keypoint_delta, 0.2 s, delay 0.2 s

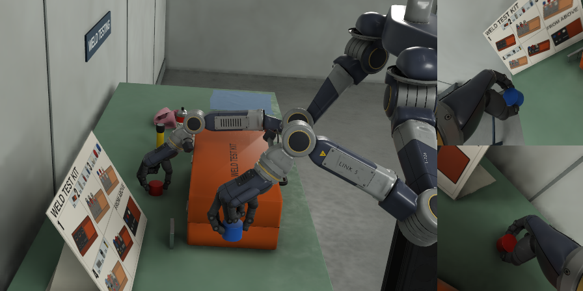R -139 810 1520, 0 100 0, -99 0 -14, 40, tips 15 17 125, 24 71 126, 6 72 126, -10 40 66, -22 39 60. L 73 625 1014, 0 100 0, 98 0 18, 37, tips 15 -20 124, 24 -72 125, 6 -72 125, -10 -43 56, -22 -42 51. Base. Camera 837, 3 40 92, 100 -7 0

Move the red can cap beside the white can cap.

R500500500482500497519500503t501523495i499491498m500492497r500500496l501500497 L500500500485500497515500503t501486497i500507498m500506498r499500500l500500500 B500500500
